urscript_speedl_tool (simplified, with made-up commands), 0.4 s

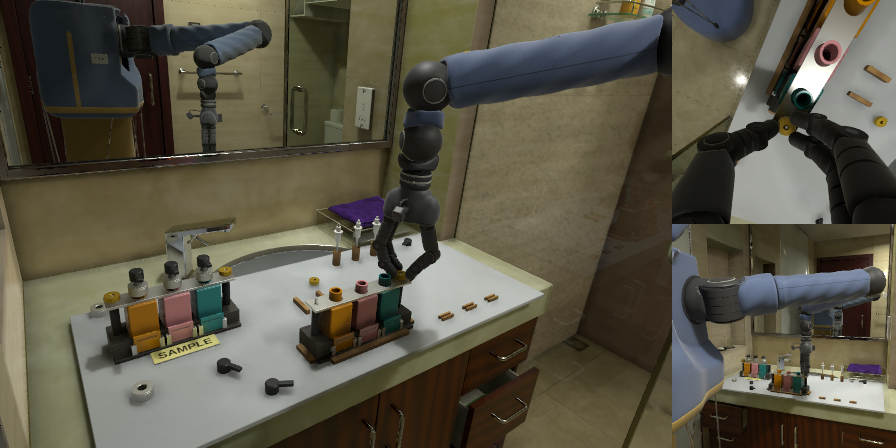R 164 405 800, -1 100 0, -85 0 53, 12, tips 0 -18 176, 15 16 177, -15 17 177. Base. Camera 1348, 2 37 93, 100 -6 0

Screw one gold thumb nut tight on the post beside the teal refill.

speedl(in_tool([0.005, 0.000, -0.002, 0.00, 0.00, 1.48]), a=5)
rq_move(241)
set_thumb([0.000, 0.000, 0.000])
set_index([0.000, 0.000, 0.000])
set_middle([0.000, 0.000, 0.000])
set_base([0.000, 0.000, 0.000])
